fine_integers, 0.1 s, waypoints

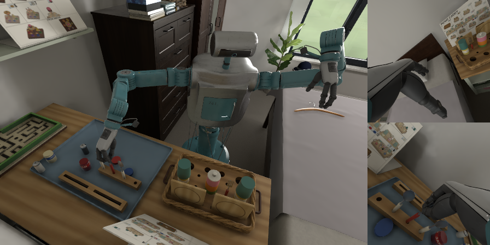R 605 -523 140, 13 -5 -99, 92 -37 15, 0, tips 15 40 124, 21 52 125, 4 54 125. L 431 320 394, 0 0 -100, -100 0 0, 96, tips 15 12 123, 21 -106 124, 4 -106 125. Base. Camera 1072 -215 778, -75 0 -66, -3 100 4
60519,-52344,14042,24975,16947,1233,0,1502,4049,12375,2078,5193,12530,445,5356,12482,43134,32038,39357,22214,-22185,-43,9600,1519,1197,12310,2120,-10566,12424,410,-10620,12530,0,0,0

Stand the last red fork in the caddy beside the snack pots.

60519,-52344,17042,24964,16950,1223,45,1680,5835,11719,1971,4183,12078,494,4758,12190,43162,32050,39372,22222,-22206,-10,9600,1519,1197,12310,2120,-10566,12424,410,-10620,12530,-67,7,0
